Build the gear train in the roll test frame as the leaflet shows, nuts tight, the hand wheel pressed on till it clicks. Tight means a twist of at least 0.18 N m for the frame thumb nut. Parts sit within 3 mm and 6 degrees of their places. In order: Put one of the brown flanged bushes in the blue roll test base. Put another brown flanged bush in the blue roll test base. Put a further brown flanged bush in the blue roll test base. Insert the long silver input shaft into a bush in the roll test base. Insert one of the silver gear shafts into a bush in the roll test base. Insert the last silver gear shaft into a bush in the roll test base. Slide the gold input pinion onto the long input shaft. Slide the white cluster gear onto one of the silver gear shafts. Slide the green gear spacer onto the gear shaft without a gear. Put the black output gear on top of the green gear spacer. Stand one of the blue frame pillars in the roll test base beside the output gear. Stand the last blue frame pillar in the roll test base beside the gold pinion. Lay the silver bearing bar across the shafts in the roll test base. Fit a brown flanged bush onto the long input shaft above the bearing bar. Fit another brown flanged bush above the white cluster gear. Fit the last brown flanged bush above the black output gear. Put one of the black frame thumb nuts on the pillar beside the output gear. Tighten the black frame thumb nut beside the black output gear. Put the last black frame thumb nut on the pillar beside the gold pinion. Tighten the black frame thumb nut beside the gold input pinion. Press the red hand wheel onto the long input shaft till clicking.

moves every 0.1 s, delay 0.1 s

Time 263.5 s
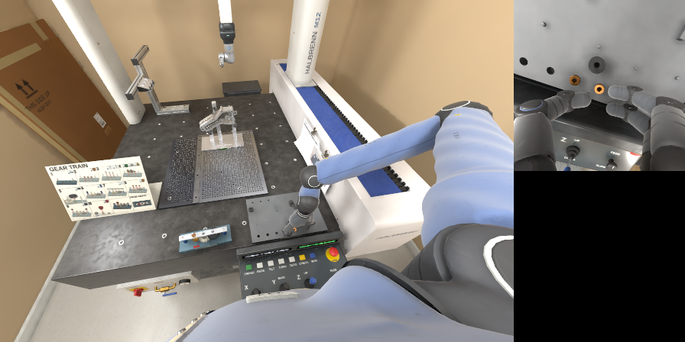C548 R547711341500600500590500544024t500476659i515523660m485522660e639572358

R500507498
R499508499500499500500
R499507499
hold
hold
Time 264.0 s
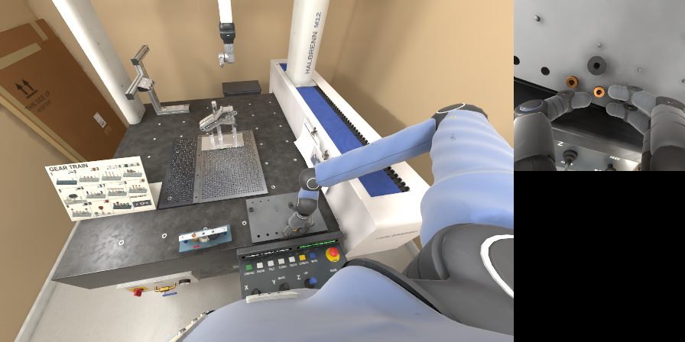C548 R547715341500600500589500545024t500476659i515523660m485522660e639574358

hold
Rt500505500i500495500m500495500
hold
R499499499m500495500
Rt500503500i500495500m500495500
Rt500503500i500495500m500495500
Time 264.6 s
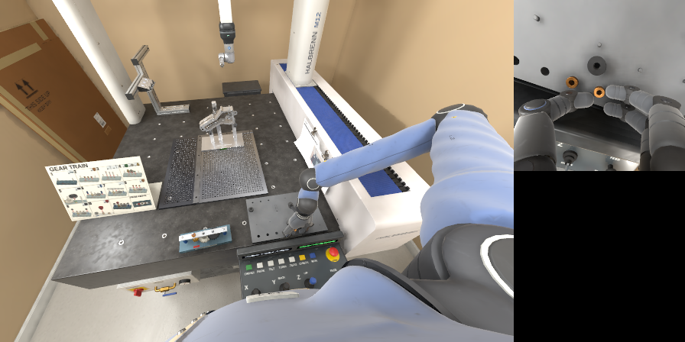C548 R547715341500600500589500545015t500480659i515518660m485518660e639574358

Rt500503500i500495500m500495500
Rt500499500i500499500m500495500
Ri500501500m500495500
Rm500495500
Rt500502499i500498499m500500499
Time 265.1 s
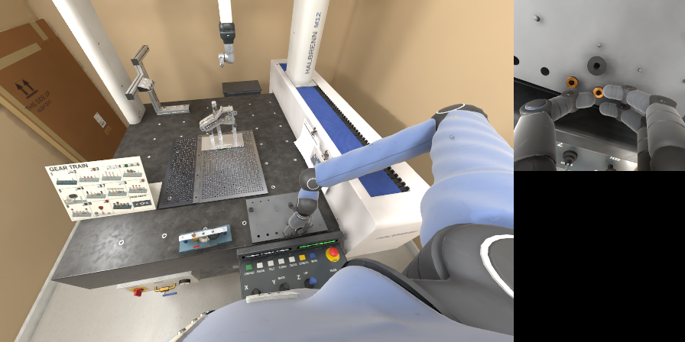C548 R547715341500600500589500545009t500481659i515515660m485511660e639574358

Rt500504499i500496499m500500499
Rt500504499m500500499
hold
Rt500504498
Ri500496498
hold
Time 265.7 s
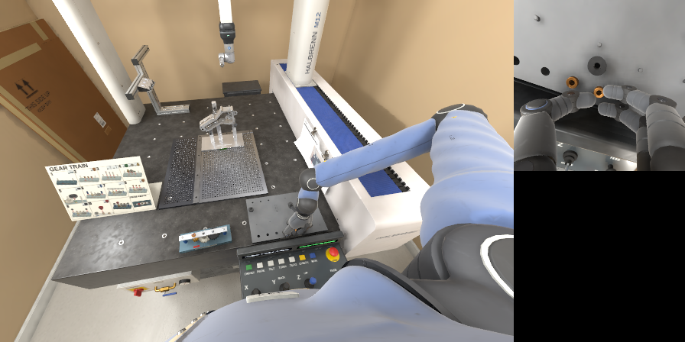C548 R547715341500600500589500545007t500483659i515515660m485509659e639574358

hold
R499495499
R499490499
R499482499
R497476498
R489473497500503500500
